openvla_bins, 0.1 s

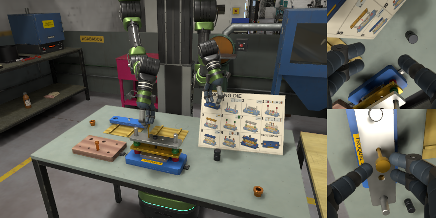R -68 56 1031, 7 86 51, 35 -50 80, 21, tips 0 -20 145, 12 18 146, -12 18 146. L 227 -34 1105, 2 92 40, 37 36 -85, 41, tips 0 29 145, 12 -28 146, -12 -29 147. Base. Camera 1540, -2 -92 -40

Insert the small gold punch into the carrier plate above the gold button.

128 128 128 128 128 128 31 128 131 128 128 124 128 128 125 128 128 128 128 128 128 128 82 128 128 128 128 128 128 128 128 128 128 128 128
